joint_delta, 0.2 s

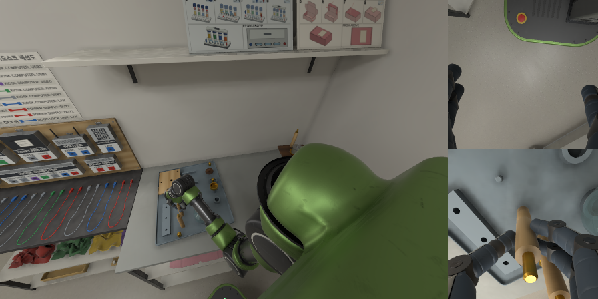R joints 1 6 108 20 -79 150, 545 -190 854, -1 0 -100, -85 -52 0, 12, tips 0 -14 144, 12 16 147, -12 14 146. L joints -1 -55 130 0 -108 0, 74 221 742, 12 0 -99, -99 0 -12, 126, tips 0 75 145, 12 -74 147, -12 -74 147. Torso joints 601. Base. Head -47 41. Camera 89 -62 1616, 52 -55 -65, -73 -68 0

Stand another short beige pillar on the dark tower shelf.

R500500500500500500488t500508497i500490496m500494499 B500500500
